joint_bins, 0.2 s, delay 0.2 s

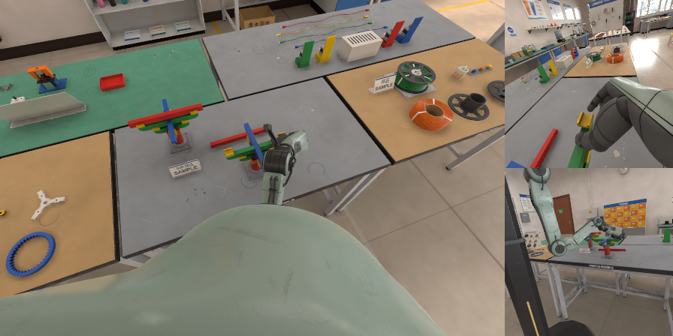R joints 0 -1 119 -14 -64 76, 644 -17 187, 61 37 -70, 50 -87 -2, 36, tips 20 16 148, 19 90 150, 8 53 84, -13 49 78. Torso joints 726. Base. Head 10 60. Camera 96 12 870, 49 9 -87, 17 -98 0

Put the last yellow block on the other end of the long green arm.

131 127 138 131 120 123 72 128 133 128 128 128 128 128 128 128 128 128 128 128 128 128 128 128 128
